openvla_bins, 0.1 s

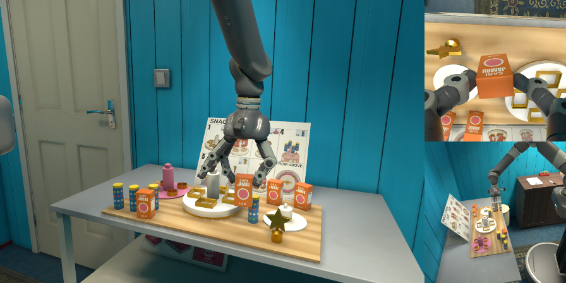R 83 91 710, -3 98 21, -92 -11 37, 41, tips 0 -34 176, 30 106 171, 0 31 178, -30 106 171. Camera 393, 1 -98 -19

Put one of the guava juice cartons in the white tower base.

124 115 141 127 130 129 44 128 128 128 128 127 128 128 129 128 128 127 128
